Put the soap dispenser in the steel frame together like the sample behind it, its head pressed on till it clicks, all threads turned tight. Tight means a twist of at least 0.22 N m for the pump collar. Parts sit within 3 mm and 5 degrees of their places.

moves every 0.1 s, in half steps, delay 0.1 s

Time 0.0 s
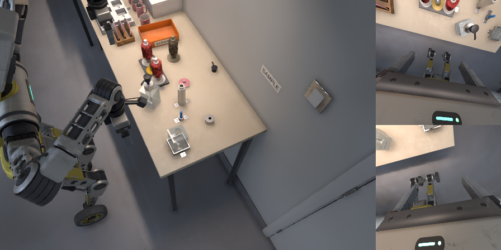C560 R446709362500600500543500410110e411664300 L423691460500600500543500410110e354650476

hold
B501500497
B504500489
B509500477
B514500466
R502502498 B517499456
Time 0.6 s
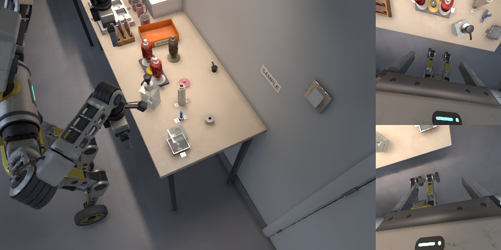C560 R447709357500600500538500407110e408664297 L431691455500600500537500407110e363650476

L502500498 B520499447
L501500496 B524499440
B526498434
R502500500 B528498428
B529498425
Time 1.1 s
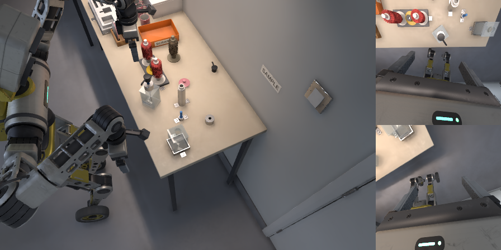C560 R449710334500600500514500401110e397665285 L457691434500600500514500401110e396650470

B529498424
B529498424
B529498426
B527498430
B525498435
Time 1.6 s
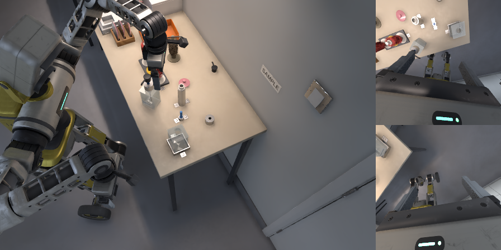C560 R444710308500600500486500401110e380665276 L480691401500600500486500401110e432650453

B523499441
B520499449
R500500502 B516499459
B511500470
L498498502 B507500480
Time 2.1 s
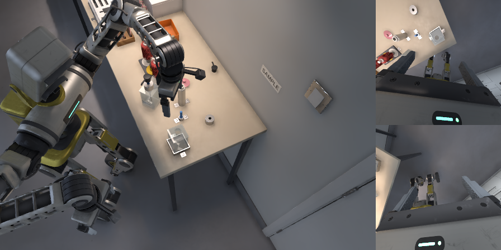C560 R437710292500600500468500405110e369665273 L489691378500600500468500405110e452650438

B503500491
R502500502 L500500502
hold
hold
hold
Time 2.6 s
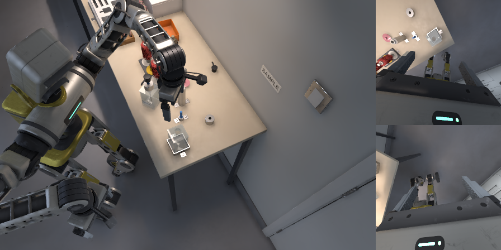C560 R437709292500600500467500406110e368664273 L490691376500600500466500406110e453650437

L501516518500500500460
L503532542500500500460
L505548564500498500460
L505560576500498500480e513526587
L506566584500498500500
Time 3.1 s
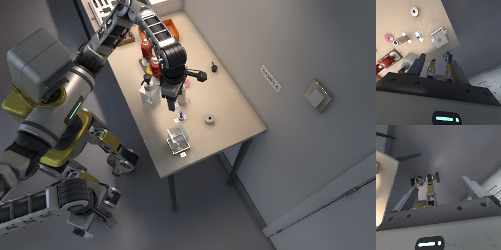C560 R437709292500600500467500406110e368664273 L491701389500600500467500406051e455653451

L506566586500496500500e509542590
L504564584500496500500e506550586
L504566584500496500500e501552581
L506566584500496500500e499562579
L506566584500496500500e494566576
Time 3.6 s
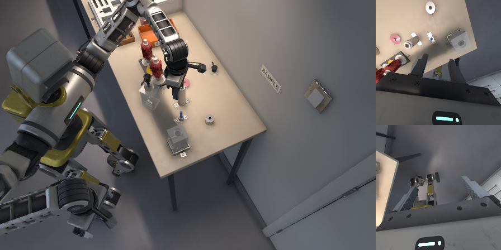C560 R437710292500600500467500406110e368664273 L492720412500600499471500404051e457668475

L506566584500496500500e490572573
L504564584502496500500e483570566
L505562580502496500500
L506556570e476560549
L503542554500498500500e481548534
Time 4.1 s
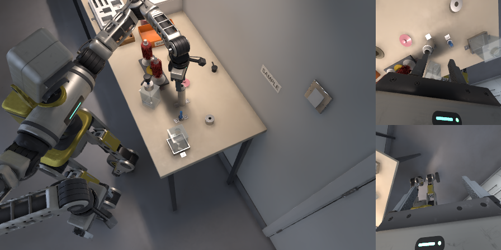C560 R437710292500600500467500406110e368664273 L494737435500600500474500404051e451686493

L502526536e485528521
L501512516e493512509
L501504506
L500502502
hold
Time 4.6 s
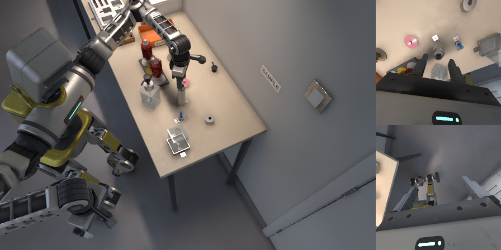C560 R437709292500600500466500406110e368664273 L494741440500600500474500403051e449690496

hold
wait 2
L498516498500500500488
L498532498
L498534500
L498528500e504516499
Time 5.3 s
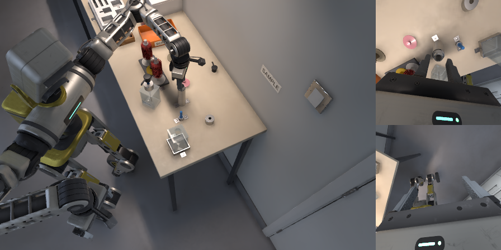C560 R437710292500600500467500406110e368664273 L494746439500600500474500403039e449692497

L500516500e504514499
hold
L500500500500500500500
L500500500500500500479
hold
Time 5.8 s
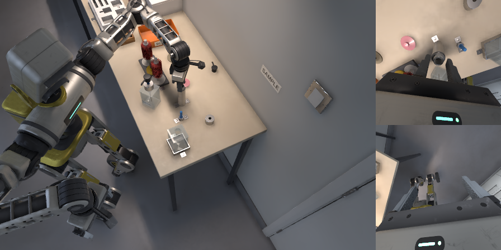C560 R437709292500600500467500406110e368664273 L494749439500600500474500403039e450694497

L500500500
hold
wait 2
L500482500
L500458500
L500430500
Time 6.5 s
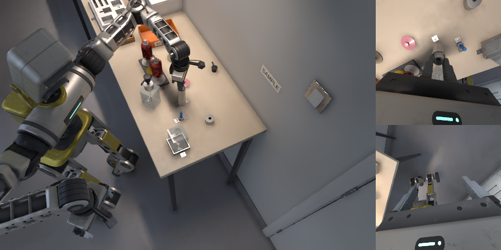C560 R437710292500600500467500406110e368664273 L494746440500600500474500403023e450693497

L500410500
L500398500
L499394496e505456481
L499408480
L497430458
